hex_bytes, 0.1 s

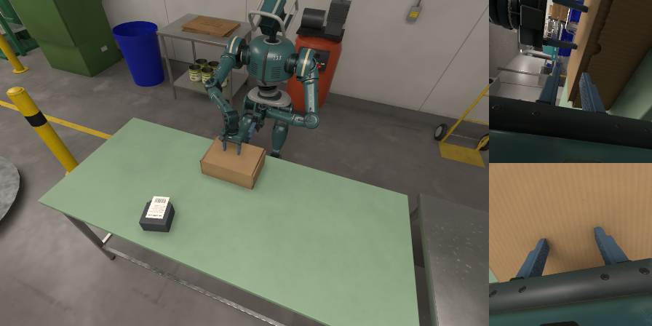R -48 910 922, -3 100 -7, -93 0 36, 70. L 55 892 1043, -36 11 -93, 2 99 11, 30. Base. Camera 1857, 2 74 68, 100 -2 0

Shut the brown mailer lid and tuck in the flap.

80080081E8007ED7FF5DD800800800800800800BA2800800800
